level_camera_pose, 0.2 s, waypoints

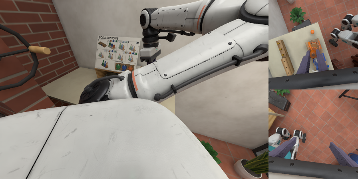R 257 235 -395, 0 100 0, 19 0 -98, 128. L 95 257 403, 14 99 -8, -50 0 -87, 22. Base. Head 79 38. Camera 533, 0 62 78, 100 0 0
R564559151500600500519500402128 L524564351514599492450500413022 B500500500 E500500

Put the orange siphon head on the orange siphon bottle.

L524565351514599492450500414011
